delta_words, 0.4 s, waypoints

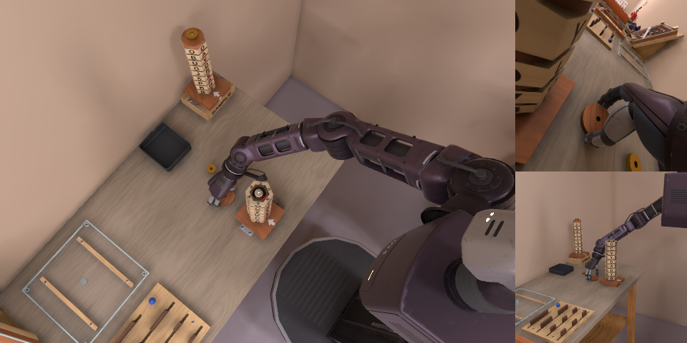R -99 1070 279, 0 100 0, -74 0 -67, 52, tips 13 7 105, 20 71 105, 5 72 106, -8 34 54, -18 33 48. Base. Camera 1083, 0 95 32, 100 0 0

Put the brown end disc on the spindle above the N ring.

R up 53 away 10 ccw 1 close 15t501512500i499494500m500493499r500500497l501500497
